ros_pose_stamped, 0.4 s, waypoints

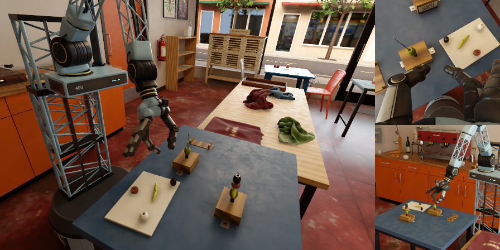R 710 -64 84, 52 -18 -83, -32 -95 1, 32, tips 0 -29 176, 30 125 157, 0 26 178, -30 125 157. Camera 1097 -504 472, -49 74 -46, 82 57 6
pose: {position: {x: 0.7097, y: -0.0642, z: 0.0837}, orientation: {x: 0.945, y: -0.154, z: 0.283, w: 0.049}}
gripper: {position: 0.0317}
thumb: {thumb_x: 0.0000, thumb_y: -0.0288, thumb_z: 0.1764}
index: {index_x: 0.0303, index_y: 0.1247, index_z: 0.1568}
middle: {middle_x: 0.0000, middle_y: 0.0262, middle_z: 0.1776}
ring: {ring_x: -0.0303, ring_y: 0.1248, ring_z: 0.1569}

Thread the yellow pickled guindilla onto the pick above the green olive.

pose: {position: {x: 0.7309, y: -0.1218, z: 0.0795}, orientation: {x: 0.941, y: -0.306, z: 0.136, w: 0.045}}
gripper: {position: 0.0322}
thumb: {thumb_x: 0.0000, thumb_y: -0.0289, thumb_z: 0.1763}
index: {index_x: 0.0303, index_y: 0.1254, index_z: 0.1569}
middle: {middle_x: 0.0000, middle_y: 0.0263, middle_z: 0.1776}
ring: {ring_x: -0.0303, ring_y: 0.1242, ring_z: 0.1570}
